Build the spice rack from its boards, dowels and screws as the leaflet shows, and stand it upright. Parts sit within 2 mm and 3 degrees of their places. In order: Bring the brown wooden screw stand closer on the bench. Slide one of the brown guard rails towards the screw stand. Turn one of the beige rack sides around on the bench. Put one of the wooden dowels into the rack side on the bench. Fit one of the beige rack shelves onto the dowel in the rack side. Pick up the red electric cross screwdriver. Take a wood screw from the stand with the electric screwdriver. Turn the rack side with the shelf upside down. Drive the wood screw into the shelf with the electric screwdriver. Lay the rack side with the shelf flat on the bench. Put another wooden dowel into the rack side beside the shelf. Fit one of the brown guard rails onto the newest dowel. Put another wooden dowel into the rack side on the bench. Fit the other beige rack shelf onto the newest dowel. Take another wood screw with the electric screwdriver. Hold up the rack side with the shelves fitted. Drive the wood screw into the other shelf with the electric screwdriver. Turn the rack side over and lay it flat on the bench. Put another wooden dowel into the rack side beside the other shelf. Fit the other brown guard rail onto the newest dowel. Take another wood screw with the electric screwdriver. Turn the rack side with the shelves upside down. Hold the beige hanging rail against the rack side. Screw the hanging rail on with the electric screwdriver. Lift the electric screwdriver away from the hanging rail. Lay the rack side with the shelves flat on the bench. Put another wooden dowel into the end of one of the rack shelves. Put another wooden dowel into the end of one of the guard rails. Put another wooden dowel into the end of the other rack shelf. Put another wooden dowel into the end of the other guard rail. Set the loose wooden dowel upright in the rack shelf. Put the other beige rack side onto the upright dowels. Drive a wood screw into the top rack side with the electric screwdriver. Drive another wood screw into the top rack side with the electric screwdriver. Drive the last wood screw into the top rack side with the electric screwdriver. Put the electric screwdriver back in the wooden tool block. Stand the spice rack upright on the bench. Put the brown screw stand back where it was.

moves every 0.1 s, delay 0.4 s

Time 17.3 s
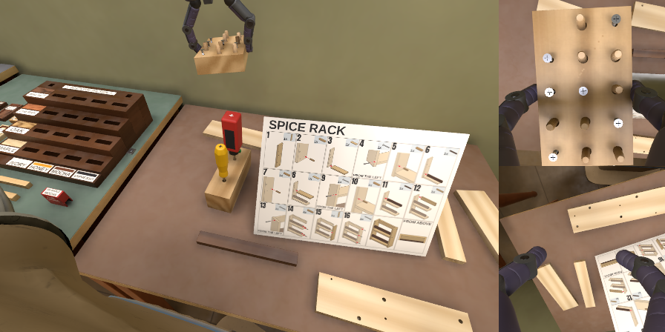C549 R598568262500600500415500552070t500456646i500543647e611491210 L489555378510597524599491495082t500552646i500453647e441493321

hold
hold
hold
hold
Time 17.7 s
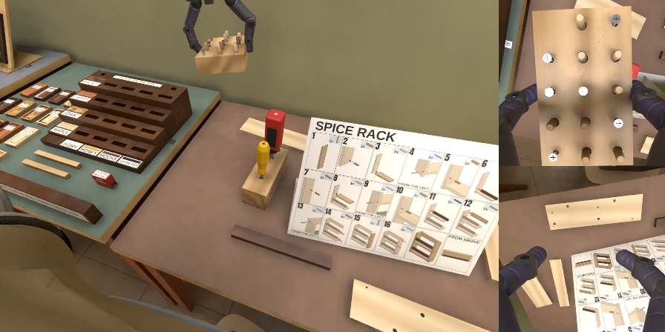C549 R598568262500600500415500552070t500456646i500543647e612491209 L490555378510597524599491495082t500552646i500453647e445494322

L498499498
L499502498
L498508499501501500500
L496513499501502500500
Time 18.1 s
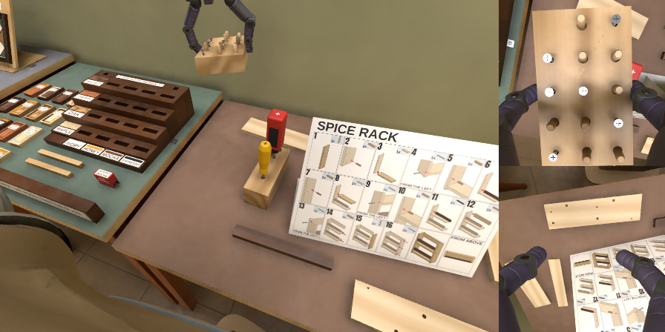C549 R597568262500600500415500552070t500456646i500543647e611491209 L489555378510597524599491495082t500552646i500453647e443493322

L494520499501503500500
L493526500502503501500
L492534500502504501500
L491538500502505501500
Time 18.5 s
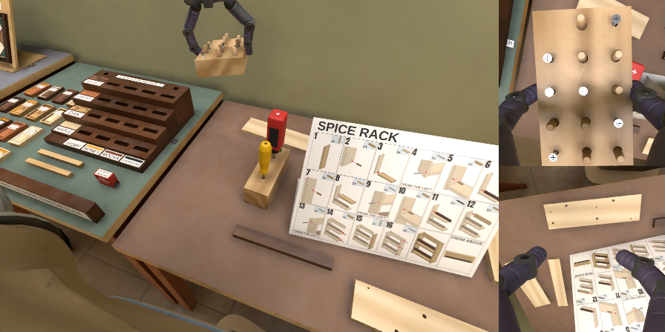C549 R597568262500600500415500552070t500456646i500543647e611491209 L488558378510596524599491494082t500552646i500453647e441495324

L490543501502505501500
L490543501503505500500e485527514
L489544500503505500500e485530514
L488545500503505501500e486534514
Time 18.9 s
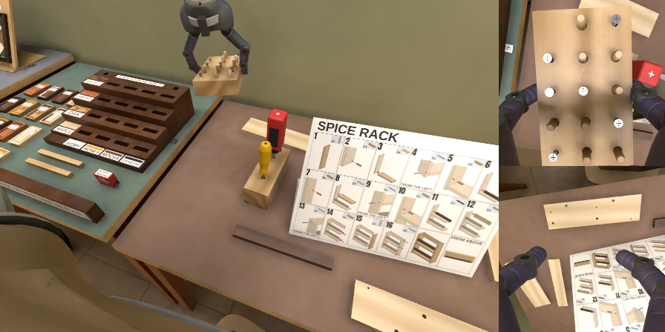C549 R597568262500600500415500552070t500456646i500543647e611491209 L486572379510596526599493488082t500552646i500453647e434502328

L489545501503505501500e489533512
L489545501503505501500e490534510
L490545501503506501500e491533508
L490544501503506501500e491533506
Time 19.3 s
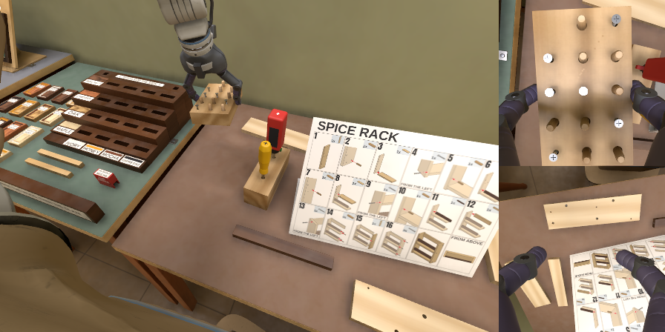C549 R597568262500600500415500552070t500456646i500543647e611491208 L481592380511595529598495481082t500552646i500453647e427514334

L490540500503505501500
L490539500503504501500
L492533500502504500500
L493527500502503500500
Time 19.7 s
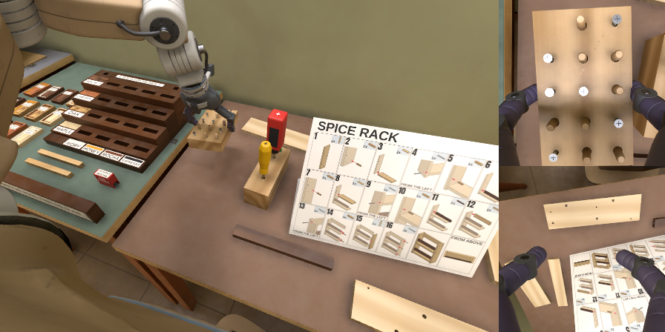C549 R597568262500600500415500552070t500456646i500543647e611491208 L477612381512594532596498472082t500552646i500453647e423528337

L495520500501503500500
L497513500501502500500
L498507499
L499502498
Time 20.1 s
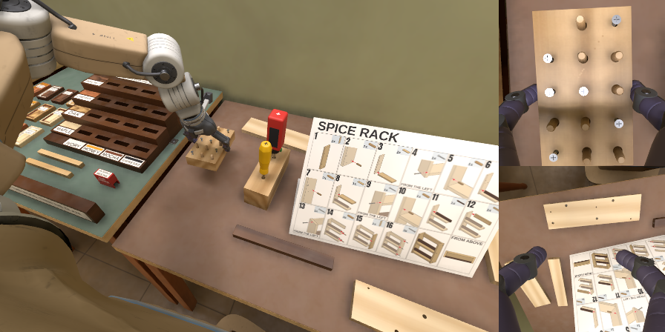C549 R597568262500600500415500552070t500456646i500543647e611491208 L473629382513593535594500467082t500552646i500453647e421537338

L500498498
L500498498
hold
hold
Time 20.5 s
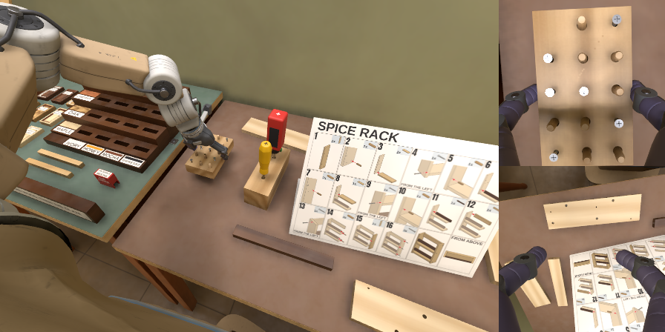C549 R597568262500600500415500552070t500456646i500543647e611491208 L472635382513593535593500464082t500552646i500453647e421540338

hold
hold
L500496499
hold
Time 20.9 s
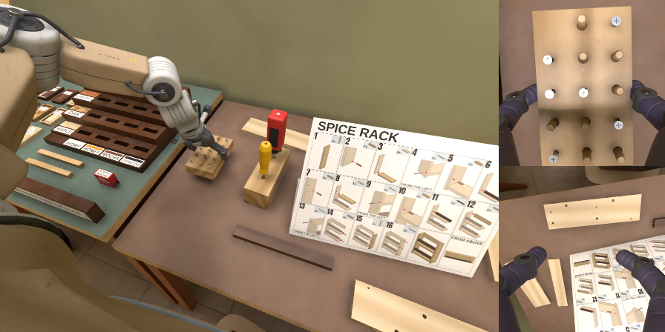C549 R597568262500600500415500552070t500456646i500543647e611491209 L472636382513593535593500465082t500552646i500453647e420540338

hold
hold
L501505499
L501513499501501500500
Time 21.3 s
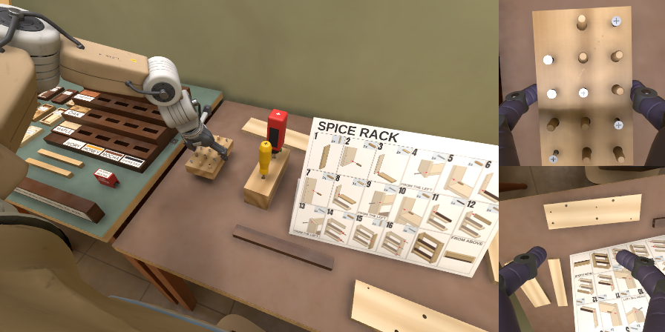C549 R597568262500600500415500552070t500456646i500543647e611491209 L472635383513593535593500464082t500552646i500453647e420540338

L501515498
L501511498
L501508498
L500506498
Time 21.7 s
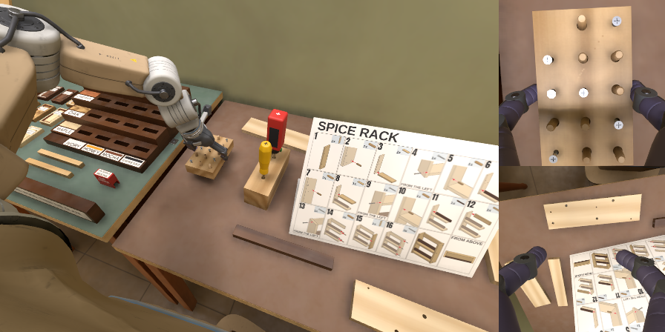C549 R597568262500600500415500552070t500456646i500543647e611491209 L472638383513593535593500464082t500552646i500453647e421542339

L500502499
hold
hold
hold
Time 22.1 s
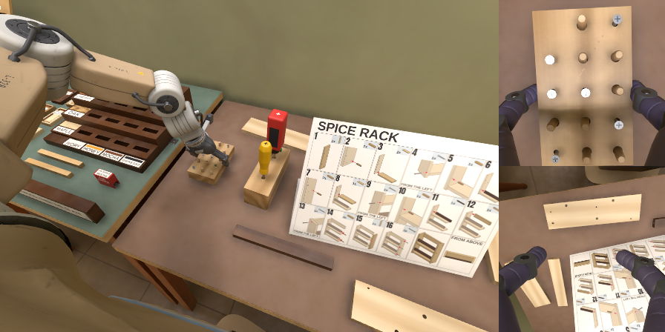C549 R597568262500600500415500552070t500456646i500543647e611491208 L472643382513592536593500464082t500552646i500453647e423545339

L500498499t500475498i500535493
Lt500499500i500500501
Lt500502500i500498500
Lt500504500i500497500
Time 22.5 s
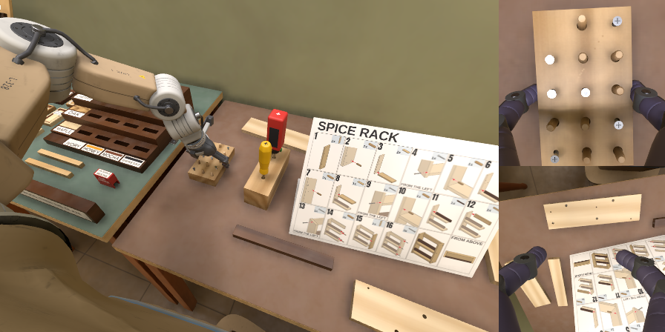C549 R597568262500600500415500552070t500456646i500543647e611491208 L472644383514592536593500464082t500552646i500453647e423545339

Lt500509500i500490500
Li500489500
Lt500503500i500492500
Lt500498500i500498500
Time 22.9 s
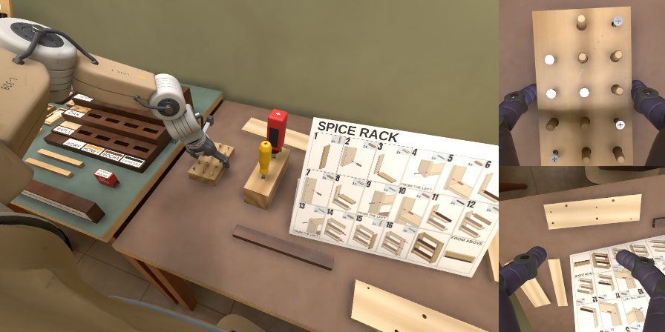C549 R597568262500600500415500552070t500456646i500543647e611491209 L472644383513592536593501464088t500555646i500450647e423545339

hold
hold
hold
hold
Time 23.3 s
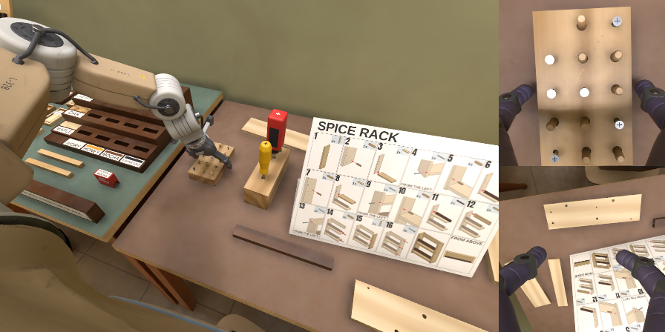C549 R597568262500600500415500552070t500456646i500543647e611491209 L472644383514592536593500464101t500559646i500441647e423545339

L500485498
L501470497500499500500
L504455494499496500500
L506451491498495499500
L505465492498496499500
hold
L501497499
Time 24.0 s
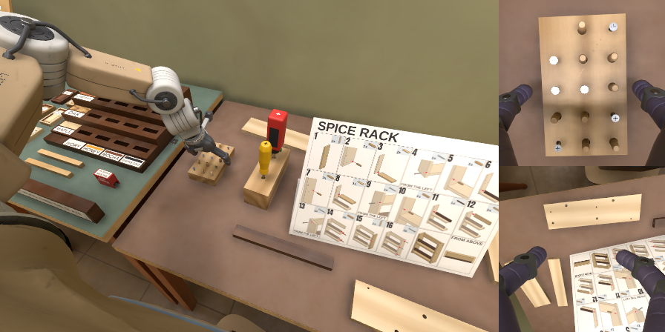C549 R597568262500600500415500552070t500456646i500543647e611491209 L472636382513592536594500465101t500559646i500441647e420539338

hold
hold
R500499498
L505486493499496500500t500488500i500510500
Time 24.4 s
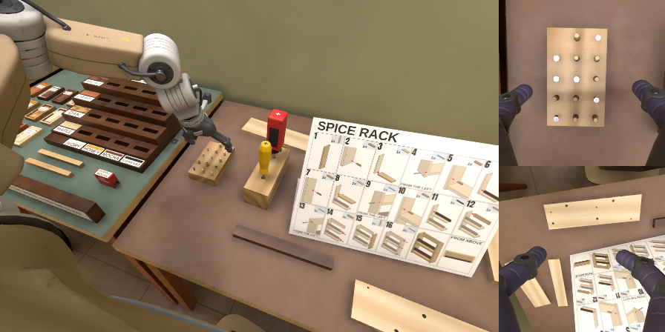C549 R597568262500600500415500552070t500456646i500543647e611491209 L474625380513593535595498469101t500559646i500441647e420535338

L513464483497490498500
L519447475495485496500i500511500
L521442471493483496500t500495500i500511500e517465497
L521445469493481496500t500497500i500511500e523456493
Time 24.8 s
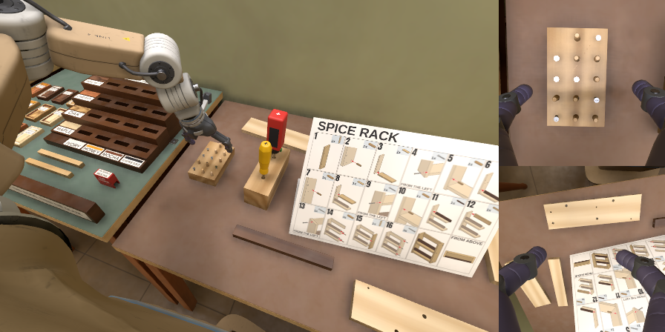C549 R597568262500600500415500552070t500456646i500543647e611491209 L475623379512593534596498471098t500557646i500443647e420534338

L523446467493479496500t500496500i500511500e527451489
L526457463492477496500t500494500i500505500e531456487
L529474460491475497500t500492500i500505500e536466489
L531488457490472497500t500491500i500504500e539479492
